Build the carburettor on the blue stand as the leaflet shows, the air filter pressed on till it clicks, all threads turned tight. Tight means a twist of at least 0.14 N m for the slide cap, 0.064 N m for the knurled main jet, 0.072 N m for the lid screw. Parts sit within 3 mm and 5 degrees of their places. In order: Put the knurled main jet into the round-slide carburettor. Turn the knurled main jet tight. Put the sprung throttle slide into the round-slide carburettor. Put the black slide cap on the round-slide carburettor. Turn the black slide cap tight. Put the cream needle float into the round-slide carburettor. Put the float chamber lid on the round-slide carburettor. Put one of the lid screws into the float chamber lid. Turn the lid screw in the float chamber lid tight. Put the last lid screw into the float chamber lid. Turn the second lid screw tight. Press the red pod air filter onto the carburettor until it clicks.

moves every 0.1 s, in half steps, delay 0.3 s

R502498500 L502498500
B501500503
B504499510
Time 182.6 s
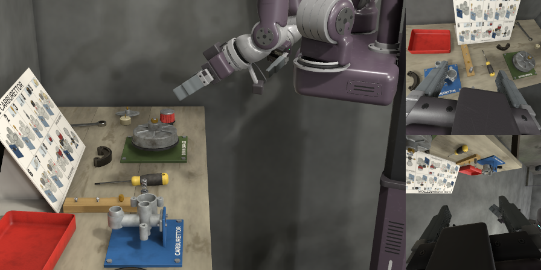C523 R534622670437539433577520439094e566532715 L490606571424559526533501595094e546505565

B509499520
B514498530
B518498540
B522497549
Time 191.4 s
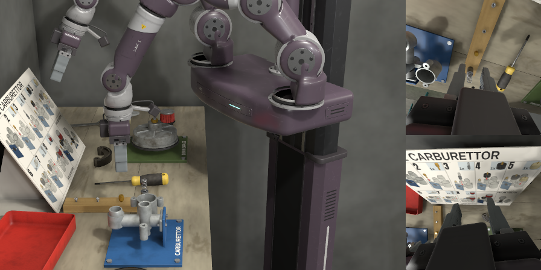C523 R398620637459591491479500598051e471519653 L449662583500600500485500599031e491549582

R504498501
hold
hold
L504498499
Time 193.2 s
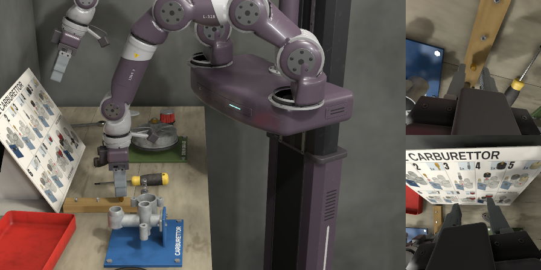C523 R398620637459591491479500598051e471519653 L447681584500600500487500599031e484564583

L502504500
hold
hold
L502498500500500500469
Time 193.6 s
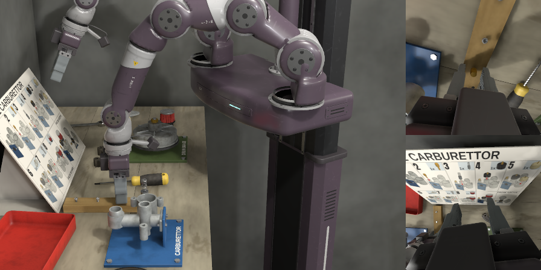C523 R398620637459591491479500598051e471519653 L447685584500600500487500599031e483568583

hold
hold
hold
hold
hold
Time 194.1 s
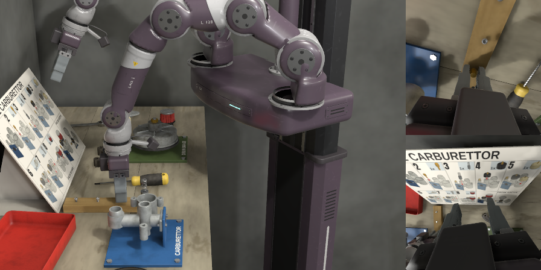C523 R398620637459591491479500598051e471519653 L447685584500600500487500599011e483568583

L504474499
L503450497500494500500
L508428488500468500500
L512416481500440500500
L514406472500420498500
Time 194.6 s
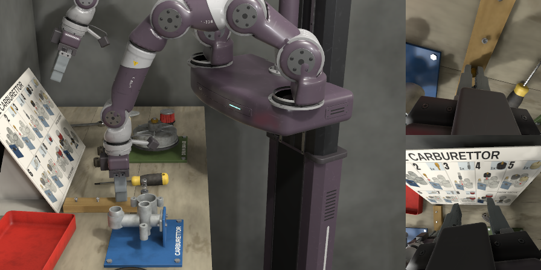C523 R398620637459591491479500598051e471519653 L447684584500600500487500599011e483566583

L515408468500408498500
L518414463500402498500
L520424463500402498500
L522432454500402498500
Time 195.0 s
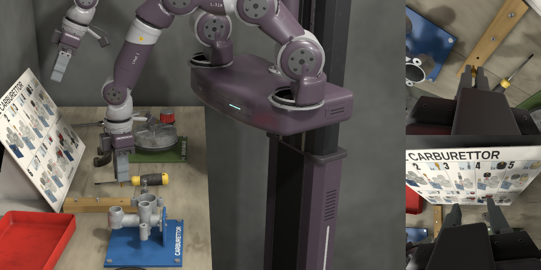C523 R398620637459591491479500598051e471519653 L449667580499600500452499588011e489552580

L525446449498402498500
L528462442498402498500
L531474436500402498500
L534488431500402500500
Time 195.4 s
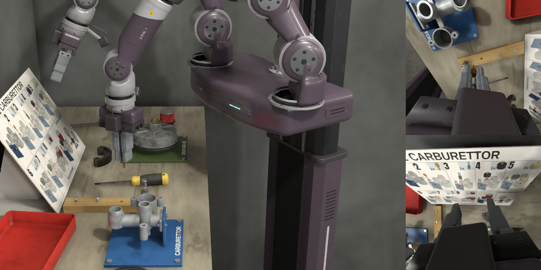C523 R398620637459591491479500598051e471519653 L452651572500600500406500535011e498540576

L534500431498402500500
L534512431498402498500
L532520431498402498500
L529532436498402500500
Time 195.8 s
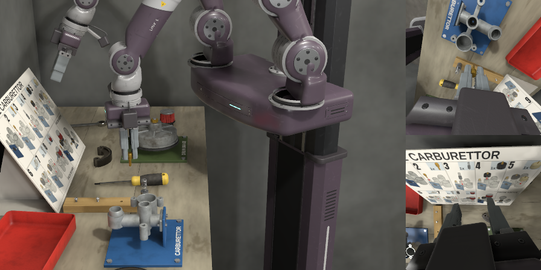C523 R398620637459591491479500598051e471519653 L458645559500600501406500465011e503535569

L530542440498402500500
L529550444498406500500
L525550447498410498500
L519546459498428498500
